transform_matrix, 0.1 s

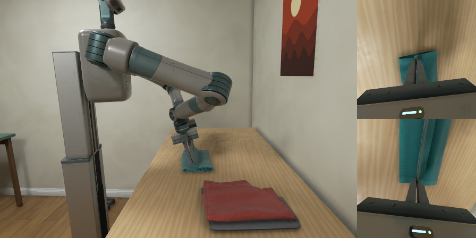R 419 -28 850, 25 -3 -97, 96 -13 25, 5. L 454 227 848, 26 -3 -97, 96 -13 26, 4. Base. Camera 264 -1111 1276, 8 98 -18, 99 -9 -4
right matrix: 0.131 0.959 0.252 0.419 0.991 -0.126 -0.035 -0.028 -0.002 0.254 -0.967 0.850; gripper: 0.005
left matrix: 0.130 0.958 0.257 0.454 0.992 -0.126 -0.034 0.227 0.000 0.259 -0.966 0.848; gripper: 0.004
base: 0.000 0.000 0.000

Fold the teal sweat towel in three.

right matrix: 0.131 0.962 0.239 0.420 0.991 -0.127 -0.034 -0.029 -0.002 0.242 -0.970 0.849; gripper: 0.006
left matrix: 0.130 0.961 0.245 0.455 0.992 -0.126 -0.032 0.227 0.001 0.247 -0.969 0.848
